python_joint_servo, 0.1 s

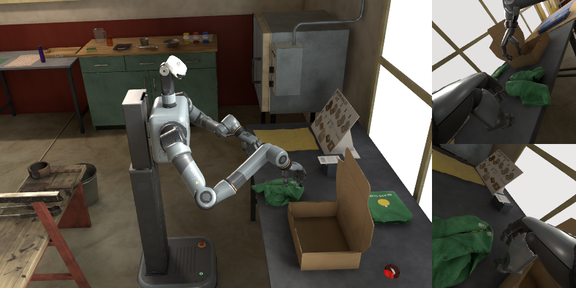R joints 24 42 -13 109 54 -76 -2, 611 -226 141, 5 3 -100, 82 56 6, 42, tips 17 18 124, 26 76 124, 6 76 124, -15 76 121. L joints 14 50 -45 140 14 -57 38, 462 37 129, 26 -20 -95, -76 56 -33, 39, tips 17 -19 124, 26 -75 125, 6 -75 124, -15 -75 121. Torso joints 632. Base. Camera 273 -1769 1210, 0 88 -48, 100 -2 -4
right.servo_j([0.427, 0.740, -0.220, 1.903, 0.938, -1.332, -0.029])
right.gripper.move(0.042)
right.move_thumb(0.017, 0.018, 0.124)
right.move_index(0.026, 0.076, 0.124)
right.move_middle(0.006, 0.076, 0.124)
right.move_ring(-0.015, 0.076, 0.121)
left.servo_j([0.237, 0.869, -0.778, 2.443, 0.243, -0.991, 0.667])
left.gripper.move(0.039)
left.move_thumb(0.017, -0.019, 0.124)
left.move_index(0.026, -0.075, 0.125)
left.move_middle(0.006, -0.075, 0.124)
left.move_ring(-0.015, -0.075, 0.121)
torso.move(0.632)
base.move(0.000, 0.000, 0.000)

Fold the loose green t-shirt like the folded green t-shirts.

right.servo_j([0.427, 0.739, -0.219, 1.902, 0.939, -1.331, -0.030])
right.move_middle(0.006, 0.077, 0.125)
right.move_ring(-0.016, 0.076, 0.121)
left.servo_j([0.356, 0.693, -0.887, 2.362, 0.149, -1.211, 0.761])
left.gripper.move(0.040)
left.move_index(0.026, -0.074, 0.125)
left.move_middle(0.006, -0.074, 0.125)
